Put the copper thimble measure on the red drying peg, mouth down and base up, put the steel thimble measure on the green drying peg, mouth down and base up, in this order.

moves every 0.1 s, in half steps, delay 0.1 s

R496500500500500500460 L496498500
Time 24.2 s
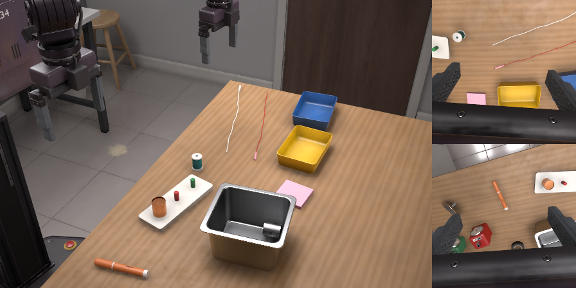C536 R432628444500600500558500582110e355553440 L500642545500600500558500581110e442561594

R502500505499496497460
R513500514497490494460
R526502528497484489500
R538510539495476484460
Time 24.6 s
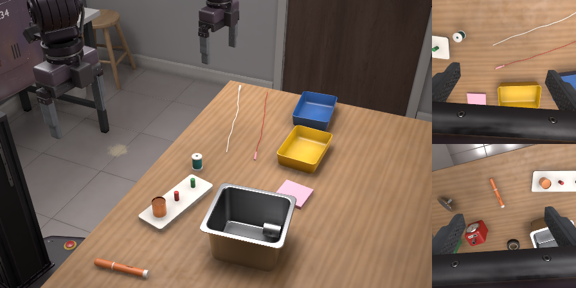C536 R434628445502600499555500584102e355553441 L500642545500600500558500581110e442561594

R546526545494472481472
R548544549493470480500
R547564548493472483500e533522498
R542580544495476484500e536528497
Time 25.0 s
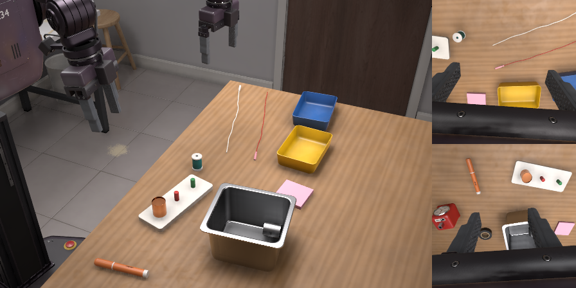C536 R445636456517598496534498594060e359556440 L500642545500600500558500581110e442561594

R535592535495480484500e539538492
R528596529496482486500e545554481
R522598526497484489500e547562480
R520600522499486490500e545560488
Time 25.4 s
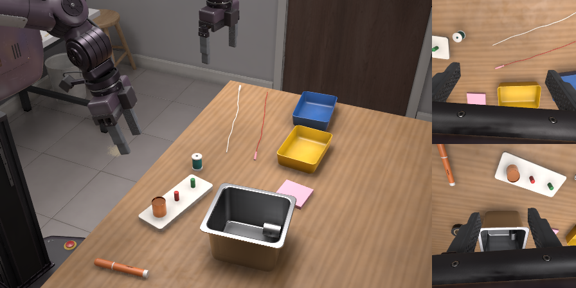C536 R454656464527596496519499598060e367564438 L500642545500600500558500581110e442561594

R515596518498488492500e540552497
R511588513498490492500e536548501
R508570511497494494500e529546497
R503546506497496496500e521546491
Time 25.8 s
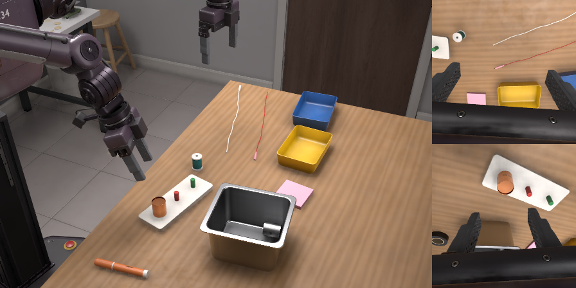C536 R457675467532595497512499599060e376575437 L500643545500600500558500581110e442561594

R501524503e510532490
R498508499501498498500 L496498498
hold
hold
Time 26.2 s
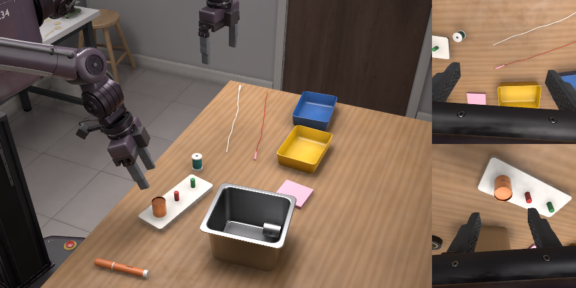C536 R458681469534594497509500600060e378582435 L500642545500600500558500581110e442561594

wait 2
R496498498
R494496499
R494496499
hold
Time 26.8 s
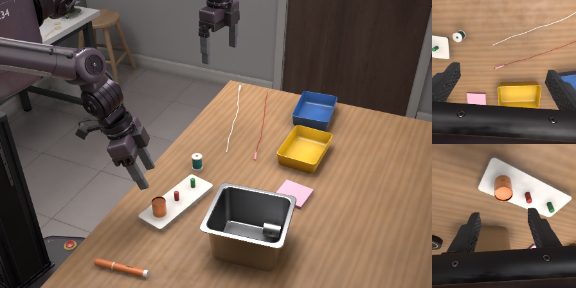C536 R458681468534594497509500600060e378581434 L500643545500600500558500581110e442561594

hold
R500510500500500500492
R503526499
R508544498
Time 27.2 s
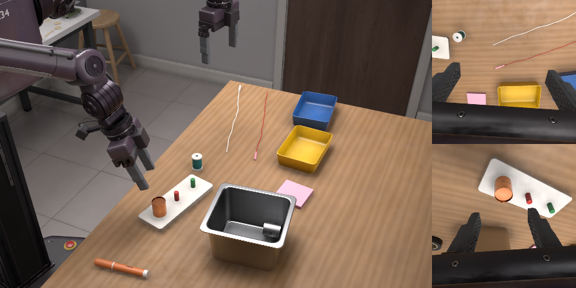C536 R458683468534594497509500600060e378582434 L500642545500600500558500581110e442561594

R510556499
R512560500e523554503
R510556499e518566496
R507546499e511564492
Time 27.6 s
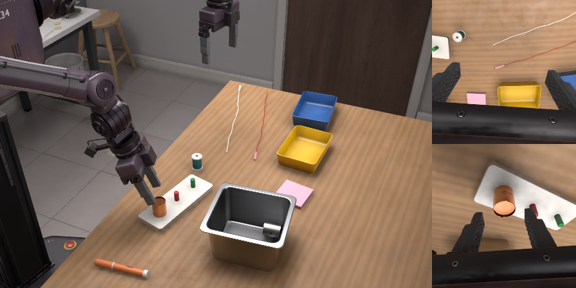C536 R461695468534594497509500600052e382590435 L500643545500600500558500581110e442561594

R505536498
R503528499
R503520499
R500510500
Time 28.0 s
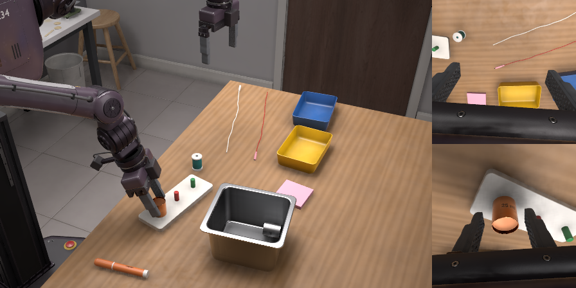C536 R463703468534594497509500600052e384600434 L500642545500600500558500581110e442561594

hold
hold
R496498498500502500460
R498498499500500500460
R497498501500500500460
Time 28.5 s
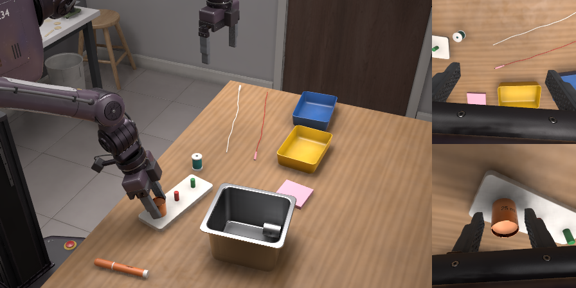C536 R463704468534594497509500600052e385601435 L500642545500600500558500581110e442561594

hold
hold
R497498501500500500461
hold
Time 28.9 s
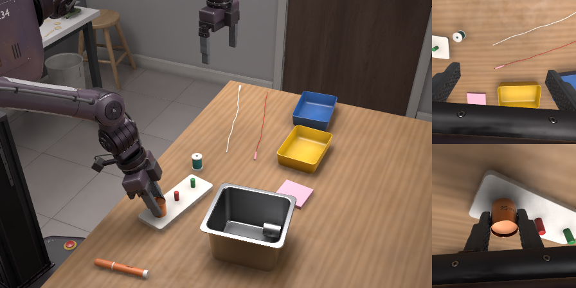C536 R463704468534594497510500600032e385601435 L500642545500600500558500581110e442561594

hold
hold
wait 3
R496486498
R496472498
